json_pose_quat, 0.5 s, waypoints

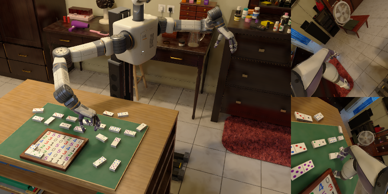R 282 -689 905, 18 -18 -97, 68 73 -1, 43, tips 15 17 124, 24 76 126, 6 76 126, -10 40 66, -21 39 59. L 569 214 1110, 0 0 -100, -100 0 0, 96, tips 15 12 123, 21 -106 124, 4 -106 125, -13 -107 122, -28 -104 102. Base. Camera 1151 -1399 1814, -50 67 -55, 80 60 2
{"right": {"position": [0.282, -0.689, 0.905], "rotation": [0.116, 0.362, 0.923, -0.052], "gripper": 0.043, "thumb": [0.015, 0.017, 0.124], "index": [0.024, 0.076, 0.126], "middle": [0.006, 0.076, 0.126], "ring": [-0.010, 0.040, 0.066], "little": [-0.021, 0.039, 0.059]}, "left": {"position": [0.569, 0.214, 1.110], "rotation": [0.000, 0.707, -0.707, 0.000], "gripper": 0.096, "thumb": [0.015, 0.012, 0.123], "index": [0.021, -0.106, 0.124], "middle": [0.004, -0.106, 0.125], "ring": [-0.013, -0.107, 0.122], "little": [-0.028, -0.104, 0.102]}, "base": [0.000, 0.000, 0.000]}

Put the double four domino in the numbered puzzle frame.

{"right": {"position": [0.327, -0.577, 0.878], "rotation": [0.006, -0.091, 0.996, 0.012], "thumb": [0.015, 0.018, 0.124]}, "base": [0.000, 0.000, 0.001]}
